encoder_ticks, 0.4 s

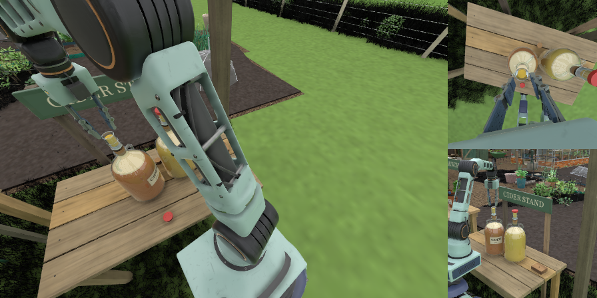R joints -16 22 6 79 -2 76 0, 524 191 434, 4 2 -100, 38 -92 -1, 40. Torso joints 272. Base. Camera -17 91 783, 52 -37 -77, -58 -81 0
1862,2299,2120,2948,2024,2917,2049,40,272,0,0,2048

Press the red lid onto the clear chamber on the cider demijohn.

1865,2189,2125,3203,2032,2751,2055,69,272,0,0,2048
